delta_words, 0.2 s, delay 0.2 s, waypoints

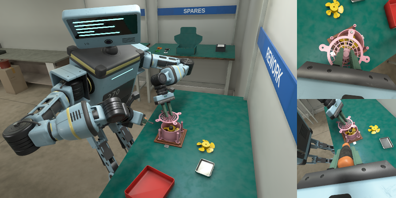R -65 494 702, 38 67 64, 86 0 -51, 30. L 78 625 930, 23 87 -43, -89 0 -46, 19. Base. Camera 751, -3 49 87, 100 6 0

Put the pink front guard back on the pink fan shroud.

R right 0 close 30 L right 6 down 5 near 28 tipaway 0 close 19 B500500500
